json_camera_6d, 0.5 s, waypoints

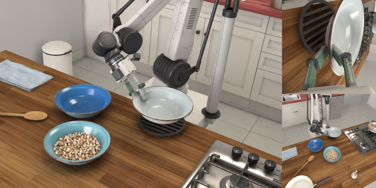R 8 16 1382, 59 81 -3, 57 -44 -70, 5. Base. Camera 834, 6 -85 -52
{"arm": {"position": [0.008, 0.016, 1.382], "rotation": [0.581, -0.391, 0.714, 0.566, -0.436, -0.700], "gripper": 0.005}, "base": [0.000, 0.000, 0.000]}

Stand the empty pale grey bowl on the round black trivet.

{"arm": {"position": [0.011, 0.007, 1.402], "rotation": [0.533, -0.415, 0.737, 0.577, -0.459, -0.676], "gripper": 0.000}, "base": [0.000, 0.000, 0.000]}
